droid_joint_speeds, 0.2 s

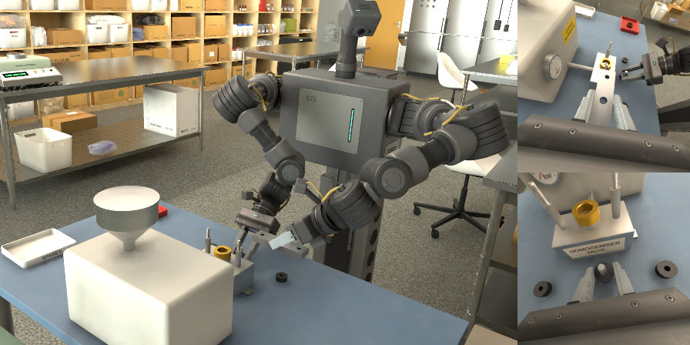R joints 101 -17 -132 109 -73 -44 41, 531 -10 871, 74 2 -67, 4 -100 0, 33. L joints 107 37 -125 83 -17 44 -108, 620 162 1011, 0 -77 -64, -100 0 0, 32. Torso joints 716. Base. Camera 1436 659 1516, -77 -53 -34, -58 81 5

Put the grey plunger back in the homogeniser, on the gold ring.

[0.33, 0.10, 0.26, 0.23, -0.10, 0.23, 0.02, 1.00, 0.00, 0.00, 0.00, 0.00, 0.00, 0.00, 0.00, 1.00, 0.000, 0.000, 0.000, 0.00]
